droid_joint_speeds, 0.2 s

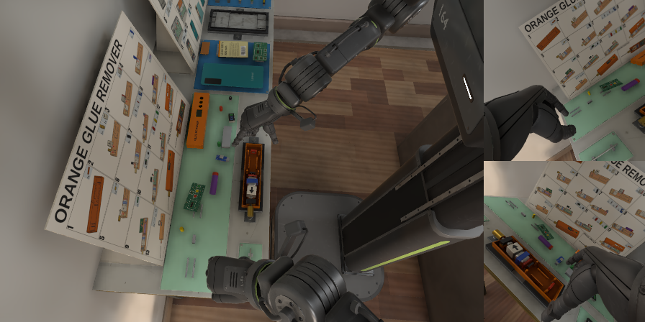R joints -7 27 -43 117 -6 -60 47, 347 -71 57, -2 13 -99, 99 15 0, 59, tips 13 -10 104, 13 88 104, 5 37 63, -9 34 56, -18 33 50. L joints -9 57 -28 127 18 -52 58, 382 220 128, 1 -21 -98, -100 0 -1, 9, tips 12 -24 105, 13 -55 105, 6 -36 62, -8 -34 55, -18 -32 50. Torso joints 921. Base. Camera 369 298 687, 1 -45 -89, -100 -6 2

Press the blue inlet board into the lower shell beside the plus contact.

[0.01, -0.01, 0.00, -0.02, 0.00, 0.00, 0.00, 0.31, -0.001, 0.030, 0.005, 0.000, -0.020, 0.007, 0.000, 0.000, 0.000, 0.000, 0.000, 0.000, 0.000, 0.000, 0.000, 0.00, 0.00, 0.00, 0.00, 0.00, 0.00, 0.00, 0.88, 0.000, 0.000, 0.000, 0.000, 0.000, 0.000, 0.000, 0.000, 0.000, 0.000, 0.000, 0.000, 0.000, 0.000, 0.000, 0.000, 0.000, 0.000, 0.00]
